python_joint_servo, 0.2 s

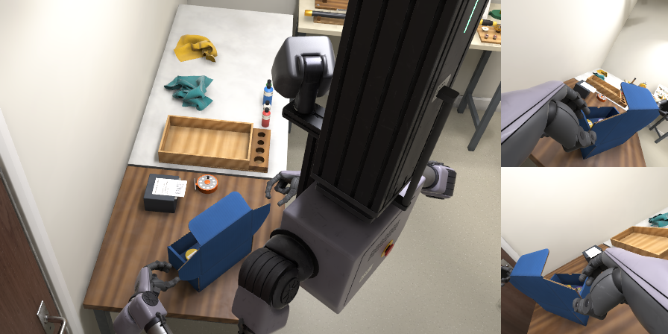R joints -30 48 121 95 -30 9, 347 -236 212, -1 87 -50, 100 1 0, 32, tips 15 23 124, 23 70 125, 5 70 125, -11 40 66, -27 38 59. L joints -14 31 115 86 -56 9, 388 189 212, -17 -85 -50, -98 20 0, 32, tips 15 -24 124, 23 -70 125, 5 -70 125, -11 -40 66, -27 -37 59. Torso joints 762. Base. Camera -256 712 1562, 41 -54 -73, -76 -65 6
right.servo_j([-0.529, 0.836, 2.120, 1.657, -0.528, 0.153])
right.gripper.move(0.032)
right.move_thumb(0.015, 0.023, 0.124)
right.move_index(0.023, 0.070, 0.125)
right.move_middle(0.005, 0.070, 0.125)
right.move_ring(-0.011, 0.040, 0.066)
right.move_little(-0.027, 0.038, 0.059)
left.servo_j([-0.237, 0.546, 2.002, 1.493, -0.980, 0.155])
left.gripper.move(0.032)
left.move_thumb(0.015, -0.024, 0.124)
left.move_index(0.023, -0.070, 0.125)
left.move_middle(0.005, -0.070, 0.125)
left.move_ring(-0.011, -0.040, 0.066)
left.move_little(-0.027, -0.037, 0.059)
torso.move(0.762)
base.move(0.000, 0.000, 0.000)

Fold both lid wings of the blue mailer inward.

right.servo_j([-0.495, 0.737, 2.113, 1.544, -0.611, 0.213])
right.gripper.move(0.025)
right.move_thumb(0.015, 0.028, 0.124)
right.move_index(0.023, 0.065, 0.125)
right.move_middle(0.005, 0.066, 0.125)
right.move_ring(-0.012, 0.040, 0.065)
left.servo_j([-0.235, 0.485, 2.005, 1.423, -1.011, 0.182])
left.gripper.move(0.024)
left.move_thumb(0.015, -0.029, 0.124)
left.move_index(0.023, -0.065, 0.125)
left.move_middle(0.005, -0.065, 0.125)
left.move_ring(-0.011, -0.040, 0.067)
